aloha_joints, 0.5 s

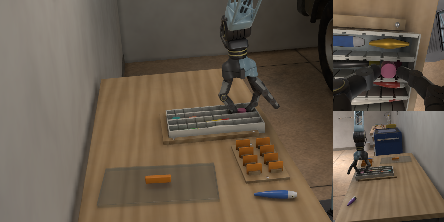R joints -26 83 -44 131 -65 -51 -87, 414 -140 51, -5 2 -100, -92 38 5, 28, tips 0 -26 176, 30 106 171, 0 25 178, -30 110 169. Torso joints 810. Camera 1320 1208 723, -39 -84 -38, -89 45 -7
[-0.451, 1.442, -0.763, 2.283, -1.140, -0.892, -1.524, 0.18, 0.000, -0.026, 0.176, 0.030, 0.106, 0.171, 0.000, 0.025, 0.178, -0.030, 0.110, 0.169, 0.810]

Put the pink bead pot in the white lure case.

[-0.448, 1.459, -0.767, 2.254, -1.187, -0.900, -1.479, 0.23, 0.000, -0.030, 0.176, 0.030, 0.106, 0.171, 0.000, 0.027, 0.178, -0.030, 0.105, 0.172, 0.812]
